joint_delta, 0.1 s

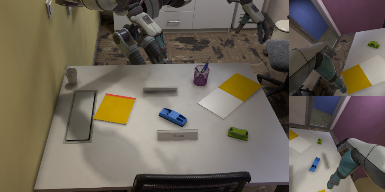R joints 68 117 -14 103 113 -66 6, 565 -611 423, 0 0 -100, 100 0 0, 119, tips 21 -14 152, 30 130 154, 6 130 155. L joints 138 23 -76 99 67 -96 72, 772 -65 346, 0 0 -100, -100 0 0, 119, tips 22 14 152, 30 -130 154, 6 -130 154. Torso joints 282. Camera 1317 -1466 1148, -51 55 -66, 73 68 0

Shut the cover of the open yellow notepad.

hold
